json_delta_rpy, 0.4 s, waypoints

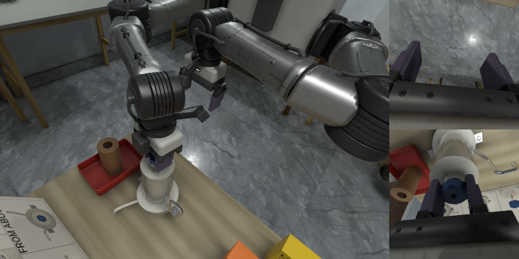R 575 64 184, 0 0 -100, 12 99 0, 35. L 383 12 229, 0 0 -100, 0 -100 0, 94. Camera 761 279 581, -57 -39 -72, -66 74 12

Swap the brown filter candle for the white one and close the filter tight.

{"right": {"position": {"x": 0.0, "y": 0.0, "z": 1.0}, "rotation": {"roll": 0.0, "pitch": 0.0, "yaw": -51.7}, "grip": 0.00}, "left": {"position": {"x": 0.1, "y": 0.1, "z": -0.1}}}
